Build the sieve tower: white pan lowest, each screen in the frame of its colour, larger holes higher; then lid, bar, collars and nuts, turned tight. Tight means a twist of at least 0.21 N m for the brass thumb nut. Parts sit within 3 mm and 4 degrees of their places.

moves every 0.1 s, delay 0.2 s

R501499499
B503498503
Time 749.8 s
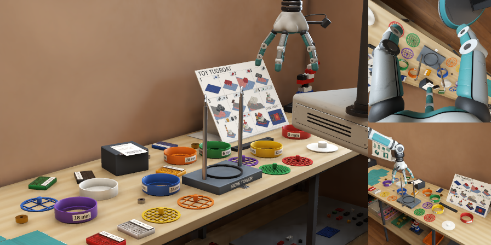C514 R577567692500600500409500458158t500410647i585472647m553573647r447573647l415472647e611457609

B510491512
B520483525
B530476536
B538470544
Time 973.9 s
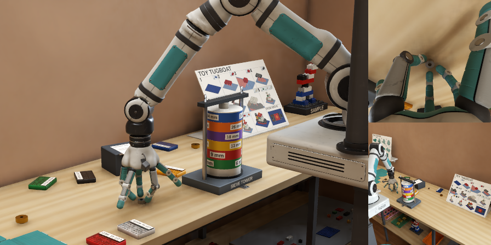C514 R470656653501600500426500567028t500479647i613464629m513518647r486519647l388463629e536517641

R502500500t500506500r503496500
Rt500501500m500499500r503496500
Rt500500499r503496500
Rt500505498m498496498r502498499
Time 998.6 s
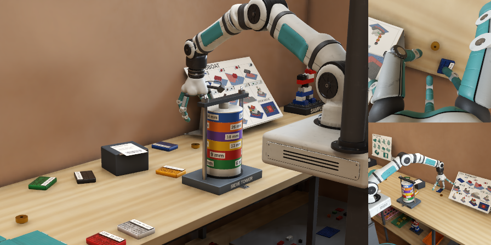C514 R509630789499599514402502482059t500464647i612464629m522531647r478531647l387445621e559534701

R499505502497500500500t500499500m500499500r500499500l498515504
Rl502517509
Rt500496500m501501500r499501500l501514506
Rl501515506
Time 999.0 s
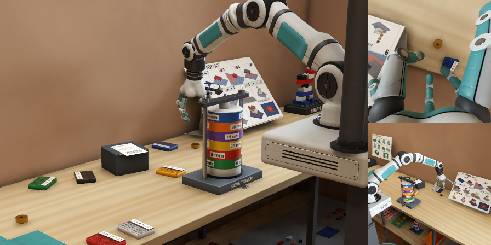C514 R509631791500598522401503489054t500466647i613464629m521528647r479528647l386451624e559529699

Rl500516505
R499502501t500498500m501502500r499501500l501517506
R500502500t500495500m503504500r497504500l500517506
R501501498l500518506
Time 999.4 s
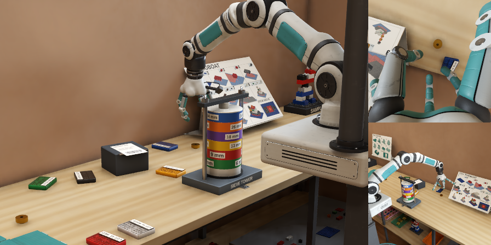C514 R510630790500598519401503487056t500464647i613464629m522529647r478529647l387454625e560530699

R501499497r498503500l501518506
R502496496l502519507
R503495495l502519506
R504494495l503518505
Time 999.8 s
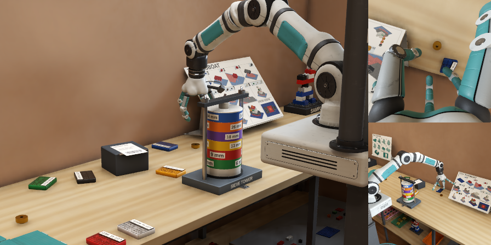C514 R511629789500599517401502487065t500459647i613464629m524533647r476533647l385460626e561529699

R505493494496494499500l505516506
R507492493496492499500
R507492491495490500500l505508505
R507490490495489500500l500492500
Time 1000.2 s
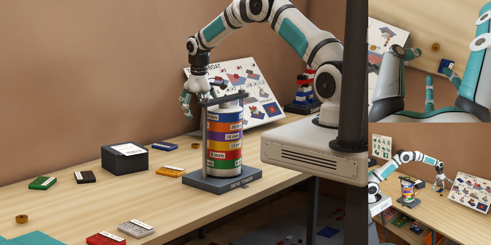C514 R513627787500599514402503480065t500459647i613464629m524533647r476533647l387480631e562525698

R507490490496487499500l499486497
R506492490496486499500l498487497
R504492492495484499500l500492498
R504494493495483499500l498494497
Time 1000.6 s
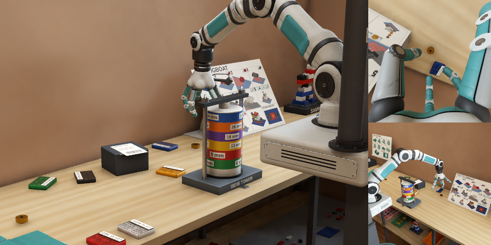C514 R516624783499600509407502465065t500459647i613464629m524533647r476533647l388471632e564522697

R504495494495483500500l499496498
R503495495495484500500
R503496496496484499500
R502498497496484499500
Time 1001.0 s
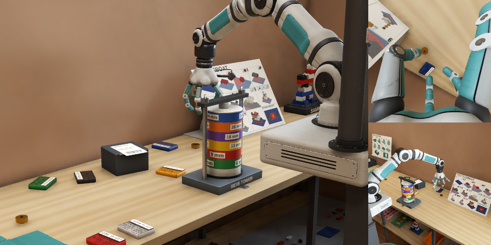C514 R517621780498600500420499439065t500459647i613464629m524533647r476533647l387463629e565522697

R502498498496487500500
R502498498497489500500
R501498499498492500500
R500499499499495499500
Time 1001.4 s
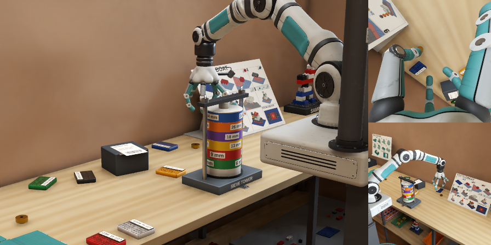C514 R518620779500600494435495424065t500459647i613464629m524533647r476533647l387463629e565524698

hold
hold
hold
hold
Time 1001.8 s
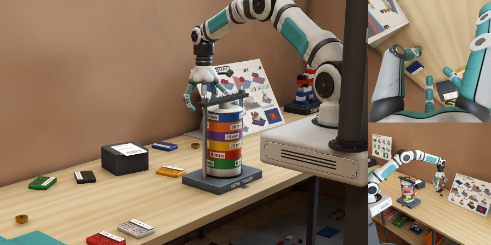C514 R518620779501600493439495421065t500459647i613464629m524533647r476533647l387463629e565525699

R501499499
R501499498
hold
R500499499
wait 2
R499500501503500501500
